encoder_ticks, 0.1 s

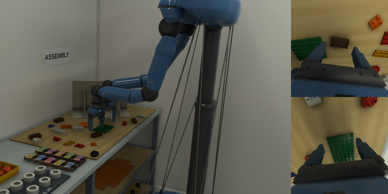R joints -33 26 57 0 -83 -57, 502 58 65, 0 0 -100, -100 1 0, 94. L joints 3 7 84 0 -92 -21, 482 235 69, 0 0 -100, 32 95 0, 78. Torso joints 831. Base. Camera -311 1696 690, 31 -92 -25, -94 -33 6
1673,2342,2698,2048,1106,1404,94,2080,2132,3009,2049,1002,1807,78,831,0,0,2048

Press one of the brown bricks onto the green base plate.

1673,2343,2696,2048,1106,1404,94,2080,2132,3005,2049,1008,1808,78,831,0,0,2048
